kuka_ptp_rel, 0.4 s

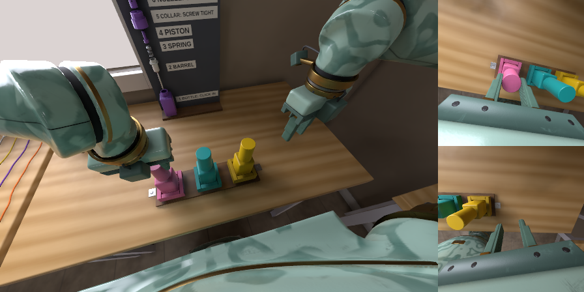R joints 112 67 -84 138 -115 121 17, 334 -254 173, 0 0 -100, 25 -97 0, 33. L joints 112 28 -88 138 127 -111 -35, 337 81 149, 21 -1 -98, -1 -100 1, 34. Torso joints 281. Base. Camera 157 -19 445, 55 -14 -82, -25 -97 0

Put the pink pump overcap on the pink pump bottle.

R: PTP_REL {A1 0.12, A2 0.02, A3 0.12, A4 0.13, A5 0.10, A6 0.10, A7 0.07}
L: PTP_REL {A1 0.75, A2 0.05, A3 0.26, A4 0.07, A5 0.80, A6 0.09, A7 0.00}
L: GRIP(0.0)
